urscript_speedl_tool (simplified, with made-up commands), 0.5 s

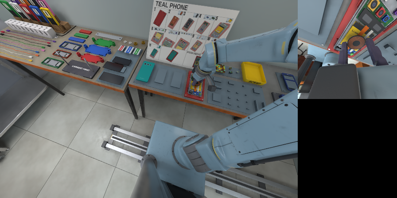R 251 446 329, 0 100 1, 89 -1 46, 41. Base. Camera 1310, 0 89 46, 100 0 0

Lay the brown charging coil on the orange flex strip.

speedl(in_tool([-0.004, 0.000, 0.018, 0.01, -0.03, 0.00]), a=5)
rq_move(110)
set_base([0.000, 0.000, 0.000])
